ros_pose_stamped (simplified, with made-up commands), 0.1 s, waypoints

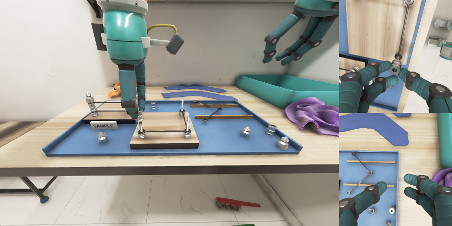R 521 -287 194, 46 3 -89, 8 -100 0, 26, tips 0 -22 146, 12 21 146, -12 21 146. L 402 66 104, 11 7 -99, -99 -12 -12, 4, tips 0 13 145, 12 -14 147, -12 -3 144. Base. Head -1 28. Camera 193 -1 202, 89 -1 -46, -1 -100 0
right_pose: {position: {x: 0.5208, y: -0.2869, z: 0.1942}, orientation: {x: -0.971, y: -0.037, z: -0.235, w: 0.008}}
right_gripper: {position: 0.0259}
right_thumb: {thumb_x: 0.0000, thumb_y: -0.0220, thumb_z: 0.1455}
right_index: {index_x: 0.0115, index_y: 0.0210, index_z: 0.1465}
right_middle: {middle_x: -0.0115, middle_y: 0.0210, middle_z: 0.1464}
left_pose: {position: {x: 0.4019, y: 0.0659, z: 0.1037}, orientation: {x: -0.748, y: 0.661, z: -0.018, w: 0.066}}
left_gripper: {position: 0.0039}
left_thumb: {thumb_x: 0.0000, thumb_y: 0.0126, thumb_z: 0.1452}
left_index: {index_x: 0.0115, index_y: -0.0143, index_z: 0.1474}
left_middle: {middle_x: -0.0115, middle_y: -0.0026, middle_z: 0.1439}
base: {forward: 0.0000, left: 0.0000, turn_left: 0.000}
head: {pan: -0.013, tilt: 0.481}

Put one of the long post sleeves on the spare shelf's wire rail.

right_pose: {position: {x: 0.5205, y: -0.2863, z: 0.1942}, orientation: {x: -0.972, y: -0.035, z: -0.234, w: 0.008}}
right_gripper: {position: 0.0251}
right_thumb: {thumb_x: 0.0000, thumb_y: -0.0215, thumb_z: 0.1450}
right_index: {index_x: 0.0115, index_y: 0.0207, index_z: 0.1465}
right_middle: {middle_x: -0.0115, middle_y: 0.0205, middle_z: 0.1467}
left_pose: {position: {x: 0.4019, y: 0.0660, z: 0.0836}, orientation: {x: -0.748, y: 0.661, z: -0.011, w: 0.063}}
left_gripper: {position: 0.0000}
left_thumb: {thumb_x: 0.0000, thumb_y: 0.0053, thumb_z: 0.1422}
left_index: {index_x: 0.0115, index_y: -0.0027, index_z: 0.1434}
left_middle: {middle_x: -0.0115, middle_y: -0.0023, middle_z: 0.1438}
base: {forward: 0.0004, left: 0.0001, turn_left: 0.000}
head: {pan: -0.012, tilt: 0.479}
